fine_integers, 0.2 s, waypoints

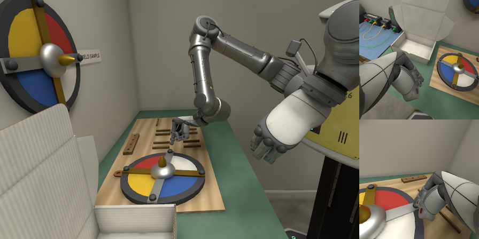R 575 -278 85, 47 -4 -88, 37 -90 24, 0, tips 22 47 87, 19 48 133, 6 47 80, -11 44 72. L 486 122 244, -7 -59 -80, -89 -33 32, 0, tips 22 -48 87, 19 -52 135, 6 -47 80, -11 -43 72. Base. Camera 747 447 452, -26 -90 -34, -96 29 -4
57471,-27783,8549,28412,6377,6941,0,2236,4695,8687,1926,4822,13324,641,4684,8008,-1062,4359,7180,48585,12237,24365,21523,-13499,3639,0,2247,-4753,8673,1886,-5200,13463,644,-4680,8027,-1082,-4344,7176,0,0,0

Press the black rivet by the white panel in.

58069,-29182,6663,28414,5855,6990,0,2285,4755,8693,1902,4989,13355,676,4665,8034,-1060,4360,7171,48623,12227,24311,21523,-13495,3621,0,2250,-4827,8703,1884,-5196,13493,642,-4681,8020,-1094,-4348,7185,-2,-8,-6
